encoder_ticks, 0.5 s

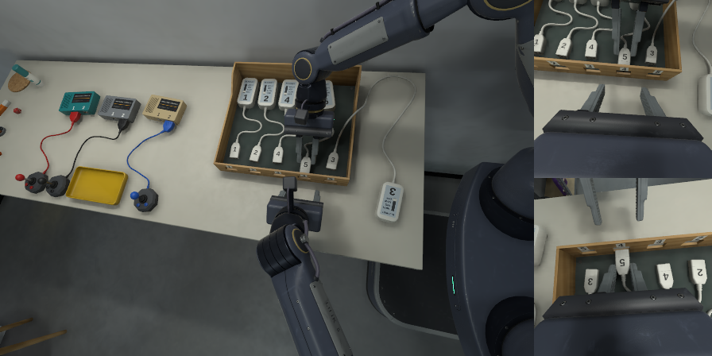R joints 7 43 -8 82 26 62 64, 539 -183 34, 0 61 -79, 100 0 0, 25. L joints 16 72 64 80 128 -53 -42, 539 -83 49, 0 -64 -77, -100 0 0, 64. Torso joints 432. Camera 484 75 672, 22 -28 -94, -97 -18 -17
2127,2538,1962,2975,2340,2757,2776,25,2235,2868,2776,2958,3501,1440,1569,64,432

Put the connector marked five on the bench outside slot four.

2101,2538,1967,2992,2345,2733,2796,0,2196,2900,2757,2934,3484,1464,1584,42,432
